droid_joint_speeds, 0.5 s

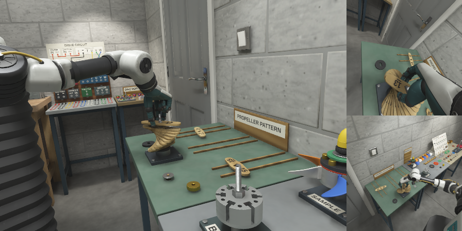R joints -2 47 101 55 -60 -14, 438 -411 129, 0 0 -100, 94 35 0, 30, tips 14 23 124, 23 67 125, 6 69 125, -10 43 56, -22 41 51. Torso joints 460. Base. Camera -38 -1016 322, 66 72 -22, 72 -69 -7

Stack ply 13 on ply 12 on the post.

[0.01, -0.03, -0.04, -0.01, 0.01, -0.04, 0.61, -0.003, -0.046, 0.008, 0.003, 0.028, 0.005, 0.002, 0.027, 0.006, 0.000, 0.000, 0.000, 0.000, 0.000, 0.000, 0.000, 0.000, 0.000, 0.000]
